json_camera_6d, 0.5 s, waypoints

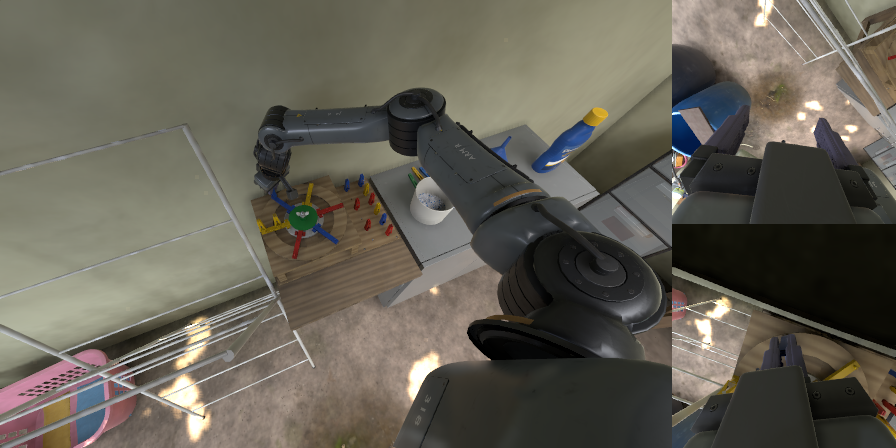R -207 -115 824, -28 26 93, 61 -70 37, 11. L -275 288 162, 0 47 88, 58 -72 39, 94. Base. Head -55 62. Camera 834, 0 -47 -88
{"right": {"position": [-0.207, -0.115, 0.824], "rotation": [-0.744, -0.667, -0.037, 0.608, -0.700, 0.375], "gripper": 0.011}, "left": {"position": [-0.275, 0.288, 0.162], "rotation": [-0.816, -0.509, 0.273, 0.577, -0.719, 0.387], "gripper": 0.094}, "base": [0.000, 0.000, 0.000], "head": [-0.956, 1.077]}

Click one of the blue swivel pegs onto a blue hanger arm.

{"right": {"position": [-0.207, -0.114, 0.825], "rotation": [-0.744, -0.667, -0.032, 0.608, -0.697, 0.381], "gripper": 0.030}, "left": {"position": [-0.275, 0.288, 0.163], "rotation": [-0.816, -0.509, 0.273, 0.578, -0.719, 0.387], "gripper": 0.094}, "base": [0.000, 0.000, 0.000], "head": [-0.955, 1.077]}
